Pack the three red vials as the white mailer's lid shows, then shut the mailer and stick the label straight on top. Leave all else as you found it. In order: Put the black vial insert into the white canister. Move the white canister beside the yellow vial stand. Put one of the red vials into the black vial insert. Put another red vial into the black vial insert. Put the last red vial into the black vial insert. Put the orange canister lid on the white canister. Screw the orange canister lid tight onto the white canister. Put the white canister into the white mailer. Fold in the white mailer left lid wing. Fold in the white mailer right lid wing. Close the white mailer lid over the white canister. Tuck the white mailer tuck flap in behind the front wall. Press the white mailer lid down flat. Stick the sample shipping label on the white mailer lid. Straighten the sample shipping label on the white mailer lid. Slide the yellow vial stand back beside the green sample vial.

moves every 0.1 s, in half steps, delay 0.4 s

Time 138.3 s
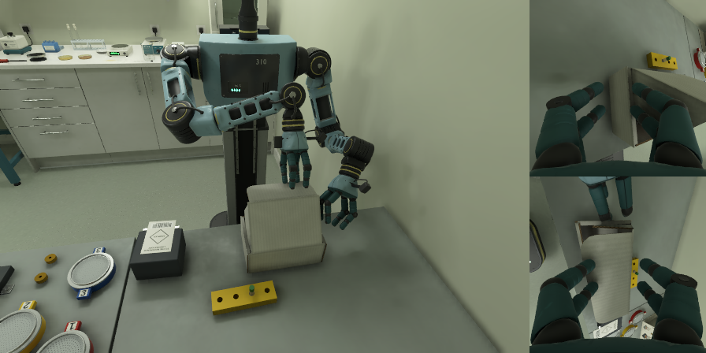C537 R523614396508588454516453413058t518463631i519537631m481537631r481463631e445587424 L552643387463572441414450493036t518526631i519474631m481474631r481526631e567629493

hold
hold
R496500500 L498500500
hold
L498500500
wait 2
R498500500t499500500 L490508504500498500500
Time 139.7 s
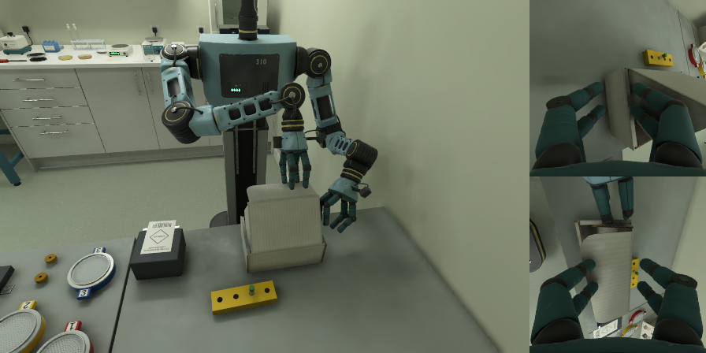C537 R523615396508588454516453413058t518463631i519537631m481537631r481463631e445587424 L550645386460571442415448495036t518526631i519474631m481474631r481526631e567628491

R506540516500496500500 Lr500498501
R508546516494496498500e494516504
R508550516484498496500t501499500 Lr500495501
R510546512474500494500 L494510500
R510542506468500494500t501499500 Lr500494501
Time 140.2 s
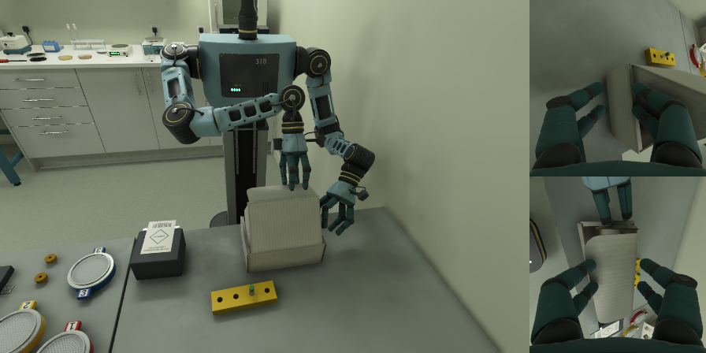C537 R523617398508588454516453413057t518464631i519537631m481537631r481463631e445588425 L550648387460570441415447495036t518526631i519474631m481474631r481529630e566629493

R510536502468498494500 Lr500493501
R508532498474498496500
Lr500494500
Ri500498501 Lr500494500
R502510494500500500500i500497501m500498501 Lr500493500
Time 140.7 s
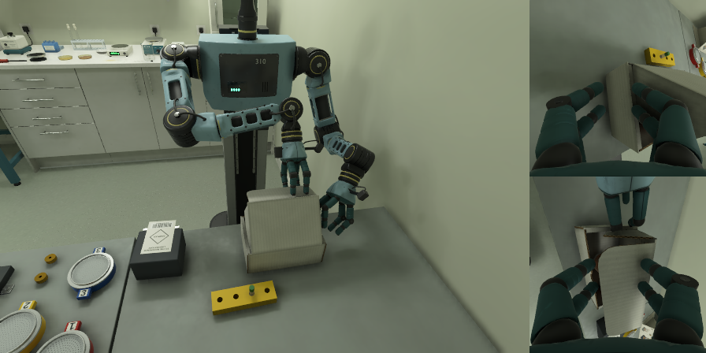C537 R525625400511580441515440421059t519463631i519538631m481538631r481463631e444592426 L550647387460570441415447495036t518526631i519474631m481474631r481528631e566629493

hold
Rm500497501
Ri500496500 Lr500492499
Rt499498500i500499500m500499500r500498500
R502506496508498502500
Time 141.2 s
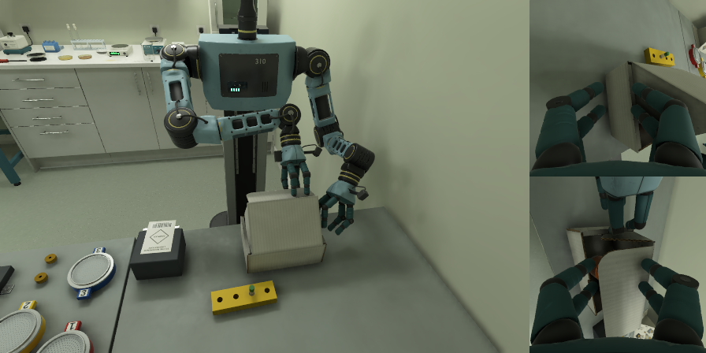C537 R526628400513573433514432428060t519463631i519539631m481539631r481463631e444594427 L550647387460570441415447495036t518526631i519474631m481474631r481528631e566629492

R500506498512498504500r500498500
R500504500524498506500t500499500i500499501m500500501
R500500502536500508500 Lr500492499
R500498504546500510500
R500496504550500510500 Lr500491499
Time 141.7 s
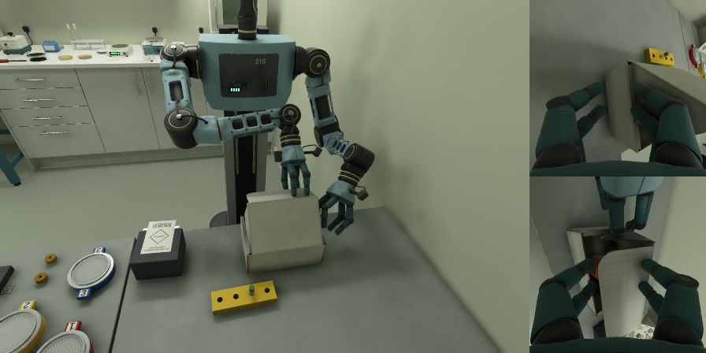C537 R526628401513574433514432428062t518461631i519539631m481539631r481462631e444594427 L550647387460570441415447495036t518526631i519474631m481474631r481527631e566629492

R500496504554500510500
R500496502554500510500
R500496502554500510500m500501500
R500494500554498512500i500501500m500502500e532476502 Lr500490499
R500494500552498510500i500503500m500503500e532468498
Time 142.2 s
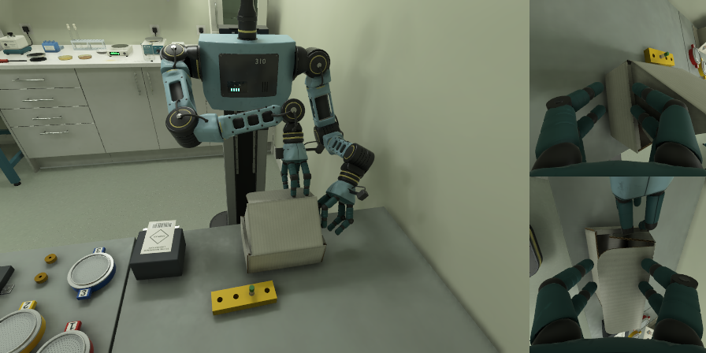C537 R526627403509588453517452414062t518461631i519539631m481538632r481461631e446593427 L550647387460570441415447495036t518526631i519474631m481474631r481527631e566629492

R500494500548498510500i500504500m500504500e528460496
R498496500534500506500i500505500m500505500
Ri500506500 Lr500489499
Ri500506500m500506500
Ri500506500
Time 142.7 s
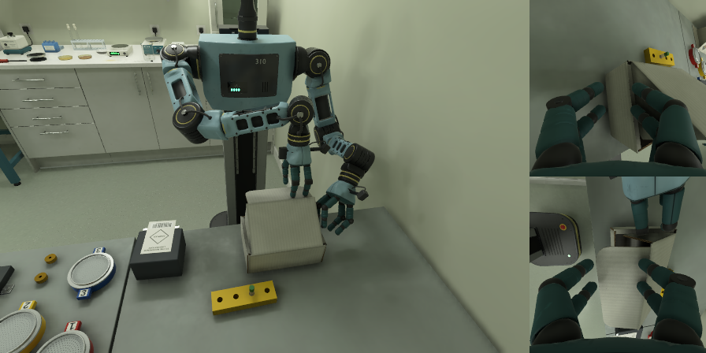C537 R526626405502599486519486403058t518461631i519535631m481536631r481461631e451590427 L550647387459570441416447495036t518526631i519474631m481474631r481527631e566629492

Ri500506500m500506500 Lr500488499
hold
Ri500505500
Rm500505500
Ri500502500m500503500 Lr500487498
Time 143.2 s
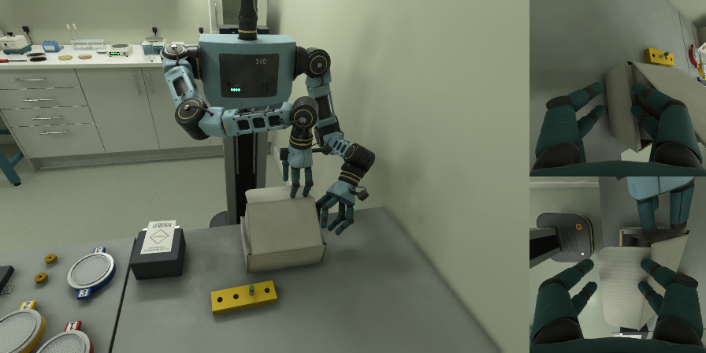C537 R525625405500600497519497402061t518461631i519538631m481538631r481461631e454586427 L550647387459570441416447495036t518526631i519474631m481474631r481528631e566629492

Ri500501500m500502500
R500502496
R500502490 Lr500487498
R502502482 Lr500487498
R504508472500500500500
R506514466496500500500 Lr500486498
R506522466488500498500i500505501
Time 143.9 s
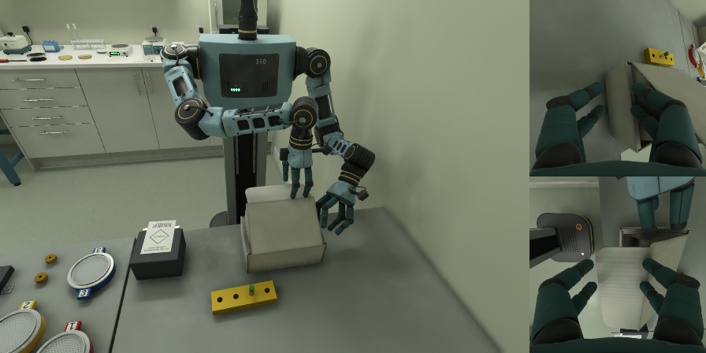C537 R525625405500600497519497402063t518461631i519540631m481540631r481461631e454586427 L550647387459570441416447495036t518526631i519474631m481474631r481527631e566629492

R506530468478500496500i500508501m500509500
R506534472468500492500i500511501m500510500
R506538476464500492500i500515501m500511500
R508540474468500494500i500519501m500511500 Lr500489498
R508540470478500496500i500527502m500501500 Lr500490498
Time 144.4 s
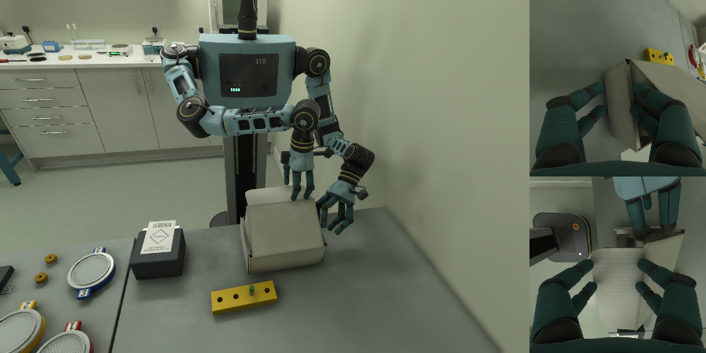C537 R526626401500600495519495402056t518461631i519533630m481534631r481461631e455585427 L550647387460570441416447495036t518526631i519474631m481474631r481525631e566629492

R510538460492500500500i500534503m500497500 Lr500491498
R510536458502500500500i500537502m500496500
R508530460508502502500i500540501 Lr500491498
R506524468508502502500i500542499m500498500 Lt500502501r500491498
Ri500542497
